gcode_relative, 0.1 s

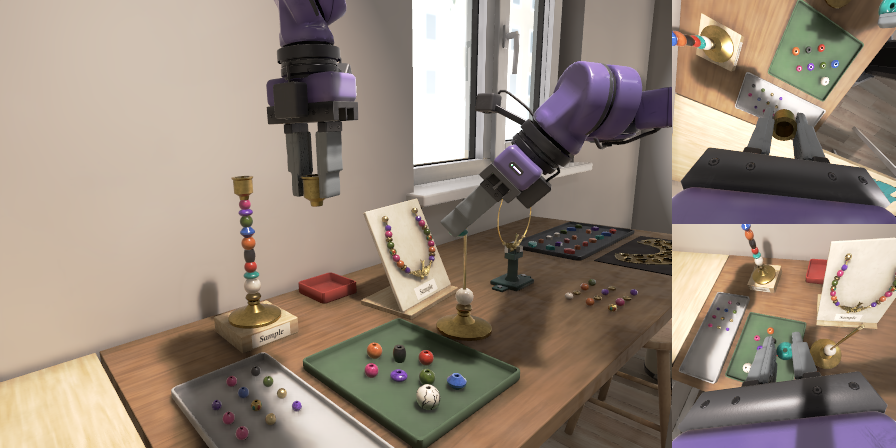R 456 91 202, 69 17 -71, 23 -97 0, 25. L 550 263 267, 0 0 -100, -99 -12 0, 30. Base. Camera 192 621 332, 66 -72 -22, -74 -67 -5

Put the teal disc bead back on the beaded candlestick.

T1 G91 G1 X5.7 Y-15.9 Z7.9 A0.1 B0.0 C-2.0 S20.6
T2 G91 G1 X0.0 Y0.0 Z0.0 A0.0 B0.0 C0.0 S0.0
